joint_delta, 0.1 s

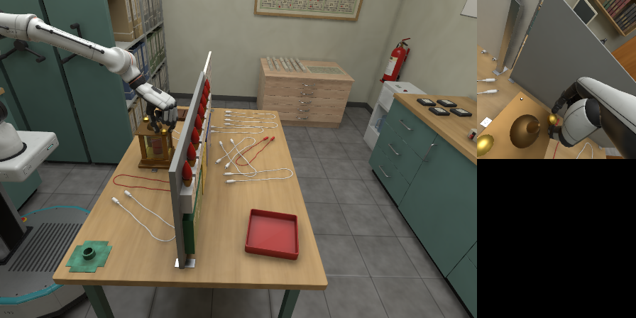R joints -2 19 90 -21 40 -3, 743 12 193, -2 -9 -100, 100 -1 -2, 15, tips 17 40 176, 27 90 179, 9 63 99, -14 58 88, -30 58 80. Torso joints 471. Base. Camera 993 -990 753, 5 82 -57, 100 -2 6

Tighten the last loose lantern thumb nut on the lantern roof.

R500500500500500500489t484509500i514492500m500500499l500500500 B500500500
